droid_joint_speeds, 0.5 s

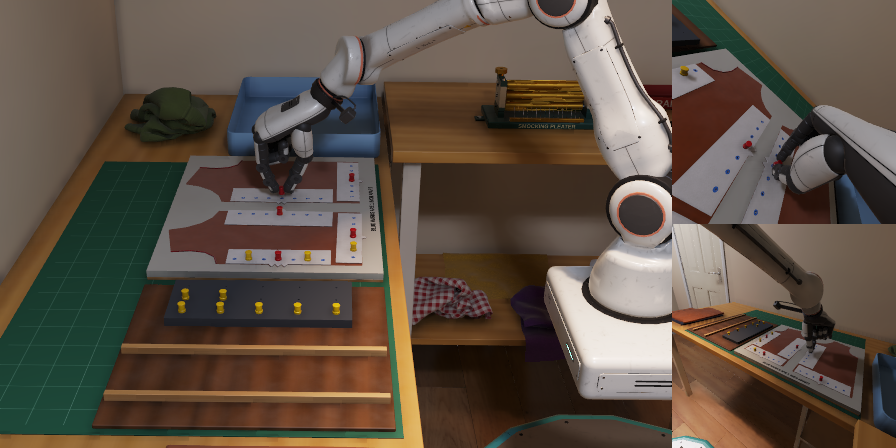R joints 33 24 96 28 31 -71, 669 -310 51, 4 -12 -99, 100 0 4, 0, tips 22 52 176, 23 79 178, 9 65 89, -14 61 79, -31 59 72. Torso joints 347. Base. Camera 562 1293 785, 0 -89 -46, -100 0 1

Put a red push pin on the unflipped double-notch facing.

[0.00, 0.01, 0.01, 0.02, -0.01, -0.01, 1.00, -0.001, -0.010, 0.003, -0.002, 0.008, 0.004, 0.000, 0.000, 0.000, 0.000, 0.000, 0.000, 0.000, 0.000, 0.000, 0.000, 0.000, 0.000, 0.000]
